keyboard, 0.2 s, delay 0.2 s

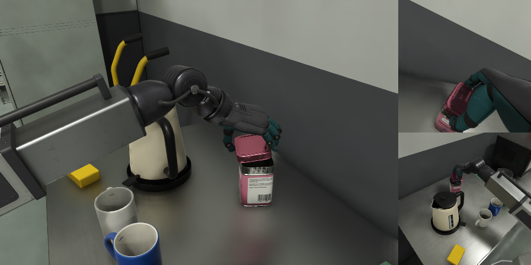R 101 349 599, 15 95 28, 98 -17 5, 76, tips 15 2 123, 21 93 122, 4 92 123, -13 91 119, -28 89 104. Camera 505, -2 47 88, 100 5 0

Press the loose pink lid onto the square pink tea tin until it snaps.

> x15
